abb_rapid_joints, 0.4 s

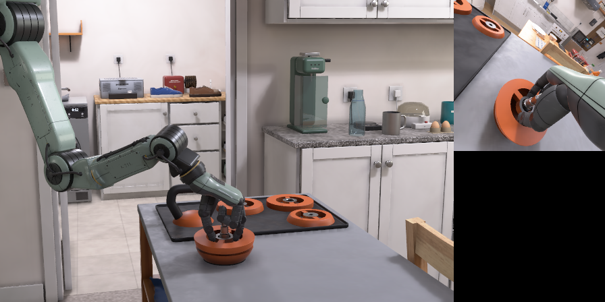R joints 31 19 95 21 -81 -31, 629 -228 59, 2 0 -100, 100 5 2, 21, tips 22 28 148, 22 83 150, 8 54 75, -13 52 67. Torso joints 706. Camera 653 -1639 529, -1 98 -18, 100 1 0
MoveAbsJ [31.1,18.5,94.8,20.5,-81.1,-31.5], vmax, fine, tool0;
g_MoveTo 21.3;
Set_thumb [22.3,28.3,148.4];
Set_index [22.1,83.1,150.1];
Set_middle [8.3,54.2,75.1];
Set_ring [-13.3,52.2,67.2];
Set_torso [705.7];

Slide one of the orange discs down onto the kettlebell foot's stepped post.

MoveAbsJ [31.0,18.0,93.7,20.6,-79.6,-32.0], vmax, fine, tool0;
g_MoveTo 6.1;
Set_thumb [25.0,61.5,137.3];
Set_index [25.7,50.8,138.7];
Set_middle [8.3,53.4,75.9];
